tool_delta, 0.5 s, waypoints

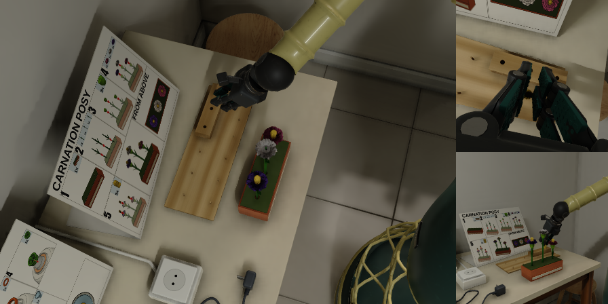R -68 1284 696, -52 84 16, 29 0 96, 14. Base. Camera 1382, -4 92 40, 100 4 0

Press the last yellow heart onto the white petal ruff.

R508406325499499502486 B500500500
